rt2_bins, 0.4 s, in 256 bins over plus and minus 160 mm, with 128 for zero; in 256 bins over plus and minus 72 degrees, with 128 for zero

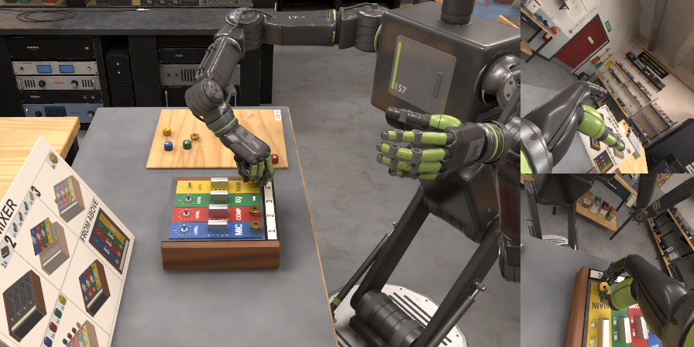R 448 -133 95, -2 0 -100, -60 80 1, 17, tips 14 30 124, 24 62 125, 6 63 125, -10 40 64, -21 40 58. L 469 257 419, 63 -77 9, -76 -64 -13, 96, tips 15 12 123, 21 -106 124, 4 -106 125, -13 -107 122, -28 -104 102. Base. Camera 1007 710 782, -47 -69 -55, -83 55 2

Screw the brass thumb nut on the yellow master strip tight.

0 127 128 128 127 127 53 249 129 129 128 128 127 128 128 126 128 128 128 125 128 128 126 128 127 128 128 128 128 0 128 128 128 128 128 128 128 128 128 128 128 128 128 128 128 128 128 128
